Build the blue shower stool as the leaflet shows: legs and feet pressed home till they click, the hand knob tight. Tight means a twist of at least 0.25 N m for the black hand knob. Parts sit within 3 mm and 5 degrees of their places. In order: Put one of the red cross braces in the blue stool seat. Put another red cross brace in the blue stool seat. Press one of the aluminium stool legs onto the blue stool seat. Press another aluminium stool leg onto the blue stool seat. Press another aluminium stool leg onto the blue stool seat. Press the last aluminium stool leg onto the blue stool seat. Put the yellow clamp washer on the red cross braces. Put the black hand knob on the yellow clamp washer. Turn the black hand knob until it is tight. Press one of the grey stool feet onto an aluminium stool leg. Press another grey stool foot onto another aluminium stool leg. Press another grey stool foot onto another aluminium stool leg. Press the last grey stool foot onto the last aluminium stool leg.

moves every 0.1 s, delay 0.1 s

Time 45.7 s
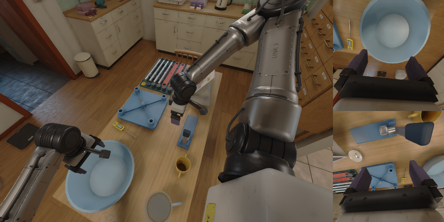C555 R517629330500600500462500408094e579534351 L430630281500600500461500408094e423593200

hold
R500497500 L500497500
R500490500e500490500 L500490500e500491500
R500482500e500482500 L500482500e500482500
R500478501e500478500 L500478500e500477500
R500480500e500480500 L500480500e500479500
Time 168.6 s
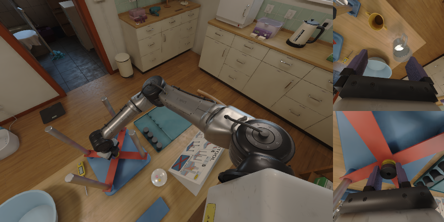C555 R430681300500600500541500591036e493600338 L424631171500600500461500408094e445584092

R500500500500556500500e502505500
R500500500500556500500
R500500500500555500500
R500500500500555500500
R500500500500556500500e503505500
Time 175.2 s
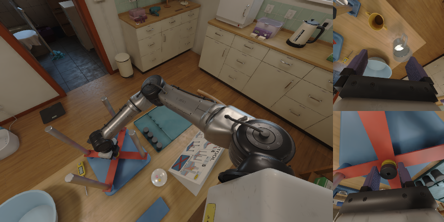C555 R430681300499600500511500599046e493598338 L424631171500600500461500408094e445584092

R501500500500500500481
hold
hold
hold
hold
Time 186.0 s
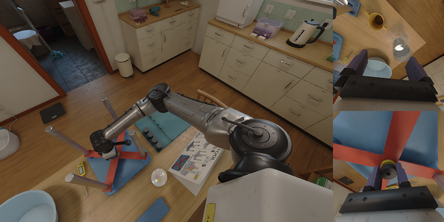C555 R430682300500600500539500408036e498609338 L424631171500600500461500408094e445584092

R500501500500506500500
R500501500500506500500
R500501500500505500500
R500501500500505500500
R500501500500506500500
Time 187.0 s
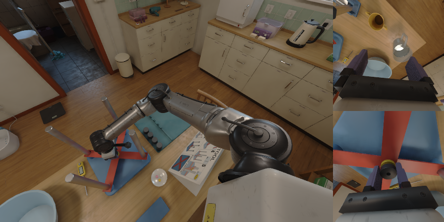C555 R430682300500600500528500404036e498609338 L424631171500600500461500408094e445584092

R500501500500506500500
R500501500500506500500
R500501500500506500500
R500501500500506500500
R500501500500506500500
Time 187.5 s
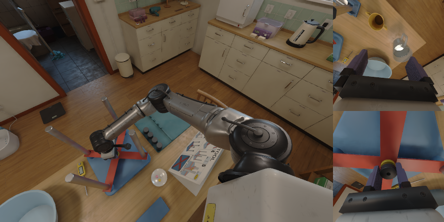C555 R430682300500600500521500402036e498609338 L424631171500600500461500408094e445584092

R500500500500500500500
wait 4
R500500500500499500512
hold
hold
hold
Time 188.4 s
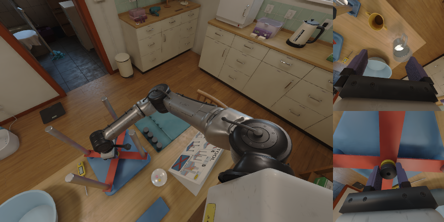C555 R430682300500600500520500402036e498609338 L424631171500600500461500408094e445584092

hold
hold
hold
hold
R502484501500495500500
R505470505500491500500
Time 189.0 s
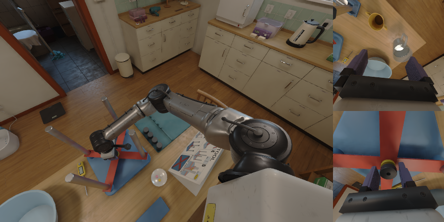C555 R430682300500600500521500402048e498609338 L424631171500600500461500408094e445584092

R517471517500491500500
R531484529
R541494536499498500500
R542499539e543488527
R542500539500501500500
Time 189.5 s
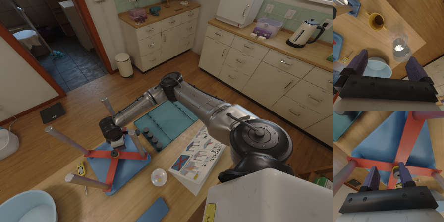C555 R444671313500600500531500405048e510602349 L424631171500600500461500408094e445584092

R540500538500504499500
R531501531500511499500
R519501522500517500500
R510501515500519500500
R507501512500520500500
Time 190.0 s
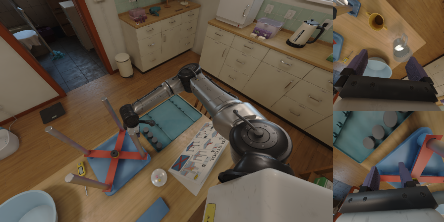C555 R460671329500600500514500401048e530598358 L424631171500600500461500408094e445584092

R505501511500520500500
R505501511500520500500
R505501511500520500500
R506501510500520500500
R506500510500520500500
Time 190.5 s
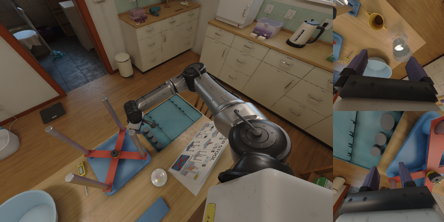C555 R463672334500600500478500403048e535598359 L424631171500600500461500408094e445584092

R506501511500519500500e506496502
R505501511500519500500
R505500511500520500500
R506501510500520500500
R506503510500519500500
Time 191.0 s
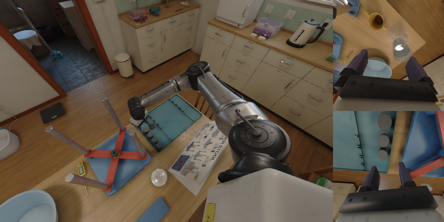C555 R466672340500600500444500417048e539597360 L424631171500600500461500408094e445584092

R505511510500518500500
R504521509500516500500
R503532505500510500500
R501536501500504500503
R500534499
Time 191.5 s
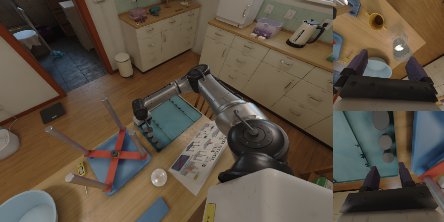C555 R468683344500600500425500434048e541600359 L424631171500600500461500408094e445584092

R500527500
R500516500
hold
hold
R500500500
hold
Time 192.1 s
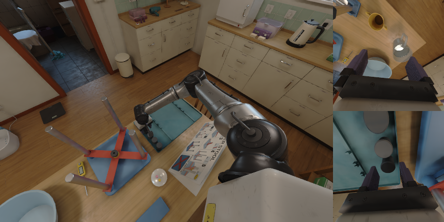C555 R468692344500600500425500434051e538606357 L424631171500600500461500408094e445584092

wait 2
R501507500
R502514500
R502516500e495506497
R500513500e494503498
R499511501
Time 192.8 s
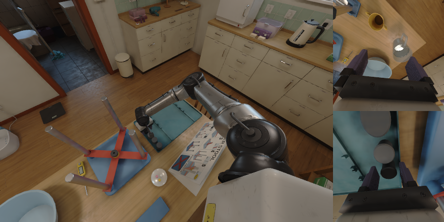C555 R468698344500600500425500434051e537608356 L424631171500600500461500408094e445584092

R500510500
hold
R500502500
hold
R500500500500500500470
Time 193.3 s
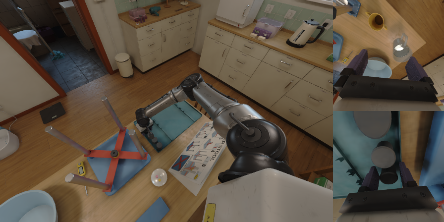C555 R468701344500600500425500434051e536609355 L424631171500600500461500408094e445584092

hold
hold
hold
hold
hold
hold
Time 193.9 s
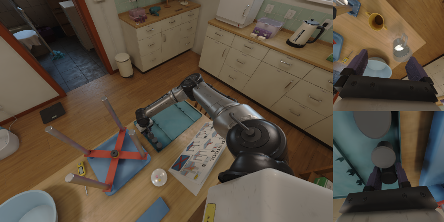C555 R468701344500600500425500434034e536609355 L424631171500600500461500408094e445584092

hold
hold
hold
R500484500500500500492
R500467500
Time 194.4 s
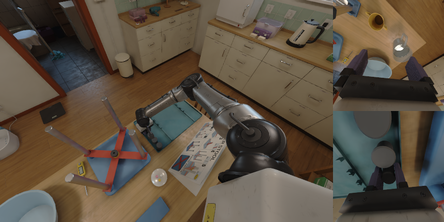C555 R468700344500600500425500434029e536609355 L424631171500600500461500408094e445584092

R499453501
R500448500
R499444500
R500442500
R500442500e509475507
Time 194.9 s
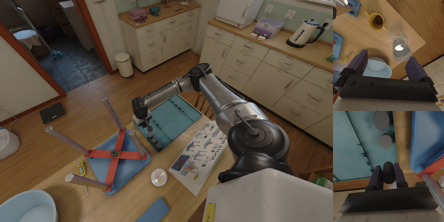C555 R468671344500600500425500434029e543597361 L424631171500600500461500408094e445584092

R500442500e508475506
R499442500e507477505
R500442500
R500442500
R500442500
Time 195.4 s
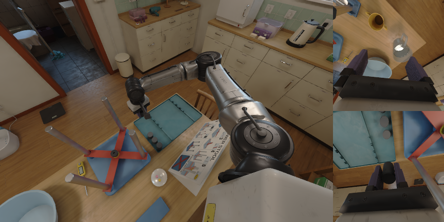C555 R468643344500600500425500434029e547587363 L424631171500600500461500408094e445584092

R499442500
R499443500
R500442500
R499442500e494480501
R494444497
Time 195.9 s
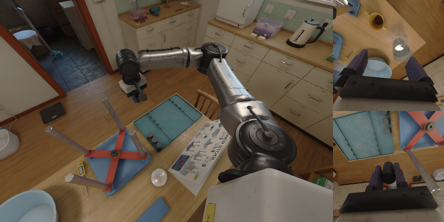C555 R468613344500600500425500434029e547578364 L424631171500600500461500408094e445584092

R487448493
R472464485
R458481477
R450494472
R449499471e448488484
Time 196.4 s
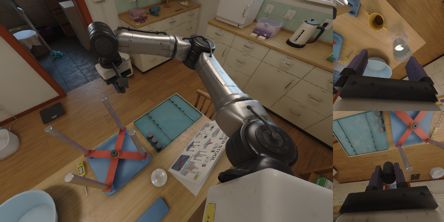C555 R452593335500600500425500434029e526571360 L424631171500600500461500408094e445584092

R449501472e450486481
R449500473e452488478
R448501472
R449500472
R448500472
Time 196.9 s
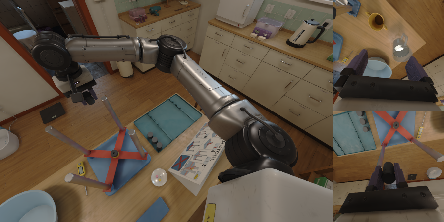C555 R425593320501600500425500434029e500565348 L424631171500600500461500408094e445584092

R448501472
R449501473
R452500474
R460500479
R468501483
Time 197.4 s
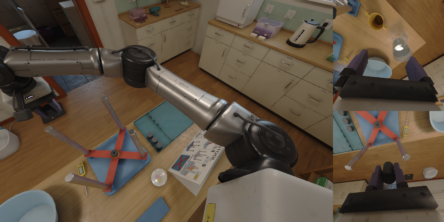C555 R402593308501600499425500434029e481564331 L424631171500600500461500408094e445584092

R475503488
R480505490
R487509493
R493512497
R497509500
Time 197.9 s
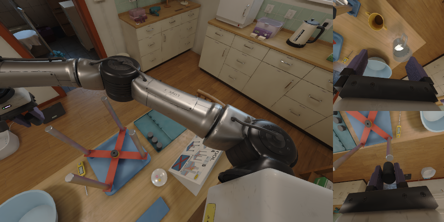C555 R392596302500600500425500434029e471564317 L424631171500600500461500408094e445584092

hold
R500500500
hold
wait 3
R500509500
R499517500e501507502
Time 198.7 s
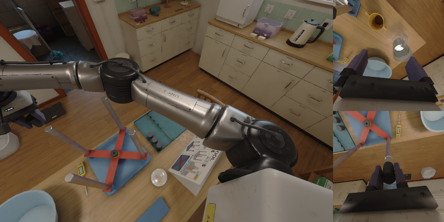C555 R391597302500600500425500434029e471565316 L424631171500600500461500408094e445584092

R499520500e501506502
R500516500e502506503
R500514500
R500512499
R500511499
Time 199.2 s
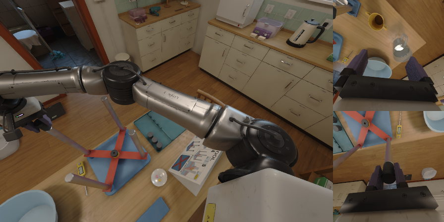C555 R391606302500600500425500434029e471568317 L424630171500600500461500408094e445584092

R500513500
R500519500
R501525500
R500519500
R500511500
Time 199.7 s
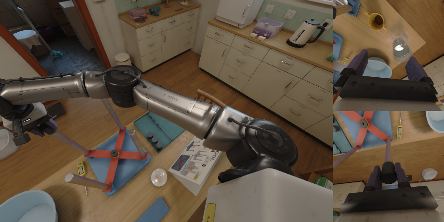C555 R391613302500600500425500434035e471572318 L424630170500600500461500408094e445584092

R501513500
R501515500
R501515500
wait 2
R501510500
R501505500
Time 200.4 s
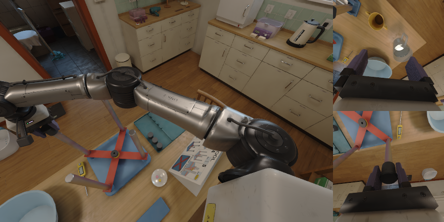C555 R391614302500600500425500434036e471573318 L424631171500600500461500408094e445584092

R501501500
R501498500
hold
R500497500
hold
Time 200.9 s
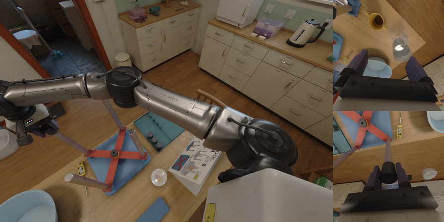C555 R391613302500600500425500434036e471573318 L424630171500600500461500408094e445584092

hold
R500499500500499500514
R500500500
R500500500500500499500
hold
hold
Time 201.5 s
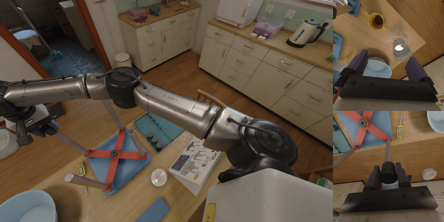C555 R391614302500600500425500434039e471573318 L424630171500600500461500408094e445584092

hold
hold
hold
R500485500
R503471501
R515469506500501501500
